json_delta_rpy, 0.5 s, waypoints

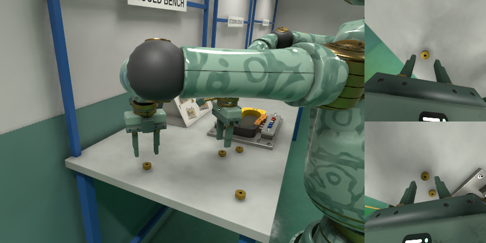R 390 136 60, 0 0 -100, 90 -43 0, 47. L 492 371 60, 0 0 -100, -43 -90 0, 47. Base. Camera -41 738 409, 67 -64 -37, -68 -73 3

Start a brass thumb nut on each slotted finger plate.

{"right": {"position": {"x": 0.5, "y": 0.1, "z": -44.5}}, "left": {"position": {"x": -1.6, "y": -0.1, "z": -45.5}}, "base": {"forward": 0.0, "left": -0.1, "turn_left": 0.0}}
